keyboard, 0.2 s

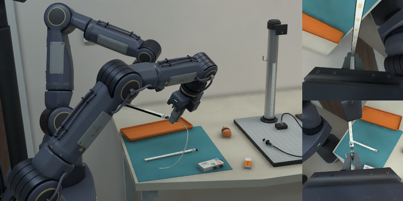R 51 643 1488, -38 87 33, 66 0 75, 9. L -108 632 1629, -38 86 33, -66 0 -75, 11. Camera 830, -1 36 93, 100 4 0

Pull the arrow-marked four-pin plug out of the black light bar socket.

R> d8 s8 x9 L> x11
